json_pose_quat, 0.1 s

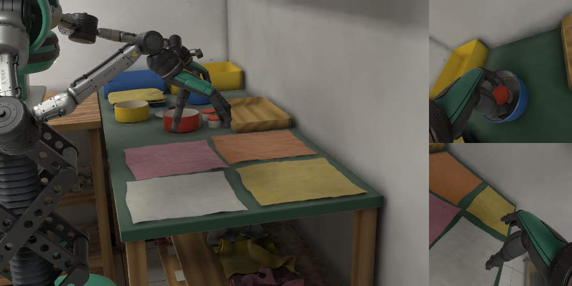R 441 -362 170, 0 0 -100, 100 0 0, 96, tips 15 -12 123, 21 106 124, 4 106 125, -13 107 122, -28 104 102. L 601 511 39, 0 -1 -100, -81 -59 0, 38, tips 15 -20 124, 24 -72 125, 7 -74 125, -10 -42 56, -22 -42 51. Base. Camera 227 -1599 533, 19 93 -31, 98 -21 -4
{"right": {"position": [0.441, -0.362, 0.170], "rotation": [0.000, -0.707, -0.707, 0.000], "gripper": 0.096, "thumb": [0.015, -0.012, 0.123], "index": [0.021, 0.106, 0.124], "middle": [0.004, 0.106, 0.125], "ring": [-0.013, 0.107, 0.122], "little": [-0.028, 0.104, 0.102]}, "left": {"position": [0.601, 0.511, 0.039], "rotation": [0.004, 0.892, -0.451, 0.002], "gripper": 0.038, "thumb": [0.015, -0.020, 0.124], "index": [0.024, -0.072, 0.125], "middle": [0.007, -0.074, 0.125], "ring": [-0.010, -0.042, 0.056], "little": [-0.022, -0.042, 0.051]}, "base": [0.000, 0.000, 0.000]}

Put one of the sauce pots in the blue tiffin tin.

{"left": {"position": [0.601, 0.511, 0.036], "gripper": 0.023, "thumb": [0.016, -0.030, 0.123], "index": [0.023, -0.067, 0.124], "middle": [0.007, -0.068, 0.124], "ring": [-0.011, -0.042, 0.057]}}
